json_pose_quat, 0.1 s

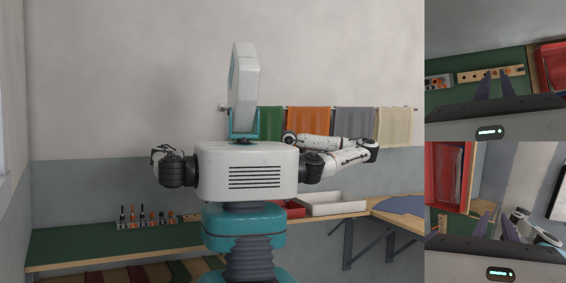R 327 -268 170, 14 -2 -99, -97 -22 -13, 34. L 587 -7 70, 37 5 -93, 14 -99 0, 25. Base. Camera -1199 391 609, 97 -22 -13, -22 -98 2
{"right": {"position": [0.327, -0.268, 0.170], "rotation": [0.038, -0.778, 0.625, -0.060], "gripper": 0.034}, "left": {"position": [0.587, -0.007, 0.070], "rotation": [0.013, -0.979, -0.070, -0.191], "gripper": 0.025}, "base": [0.000, 0.000, 0.000]}

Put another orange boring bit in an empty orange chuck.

{"left": {"position": [0.594, -0.006, 0.063], "rotation": [0.012, -0.979, -0.070, -0.192]}}
